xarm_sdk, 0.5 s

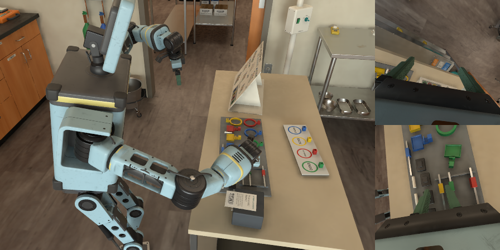R 570 -103 62, 8 50 -86, 98 -19 -1, 38. L 337 401 245, 8 22 -97, -6 97 21, 110. Base. Camera 255 -1007 992, 7 79 -60, 99 -10 -1
right.set_servo_cartesian([570.4, -103.2, 62.5, -179.0, -30.7, 78.6])
right.set_gripper_position(290)
left.set_servo_cartesian([336.6, 401.4, 245.3, 167.6, 5.2, -177.7])
left.set_gripper_position(850)
base.move(0.0, 0.0, 0.0)

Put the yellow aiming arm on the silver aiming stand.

right.set_servo_cartesian([572.8, -126.8, 65.7, -179.6, -29.2, 78.0])
left.set_servo_cartesian([336.4, 401.3, 245.5, 167.5, 5.2, -177.7])
